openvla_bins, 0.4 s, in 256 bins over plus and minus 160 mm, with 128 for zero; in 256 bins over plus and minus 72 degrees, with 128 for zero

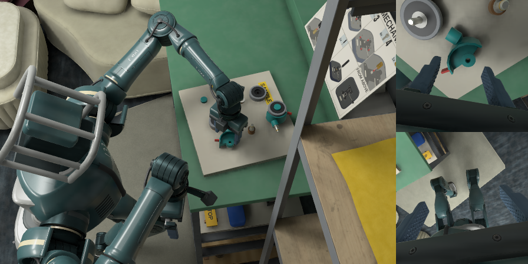R -50 190 1123, 3 54 84, -11 84 -53, 110. L 94 7 1479, 2 53 84, 78 52 -35, 64. Base. Camera 1337, -3 -54 -84

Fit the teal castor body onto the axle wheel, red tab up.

128 128 128 128 128 128 255 129 140 148 128 128 128 148 128 128 128
